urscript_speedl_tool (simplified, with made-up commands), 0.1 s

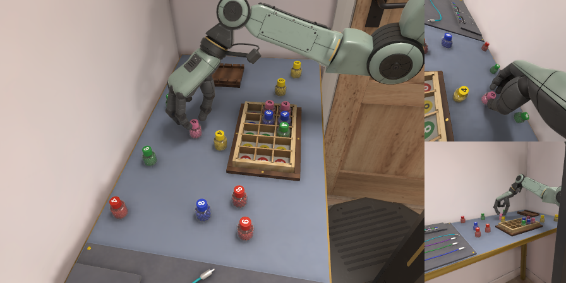R -86 517 599, -6 100 -3, -86 -7 -50, 25, tips 19 34 149, 31 78 150, 8 78 150, -13 49 80. Base. Camera 574, -6 71 70, 100 8 0

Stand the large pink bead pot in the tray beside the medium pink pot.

speedl(in_tool([-0.001, -0.001, 0.022, 0.00, 0.00, 0.00]), a=5)
rq_move(200)
set_thumb([0.000, 0.000, 0.000])
set_index([0.000, 0.000, 0.000])
set_middle([0.000, 0.000, 0.000])
set_ring([0.000, 0.000, 0.000])
set_base([0.000, 0.000, 0.00])
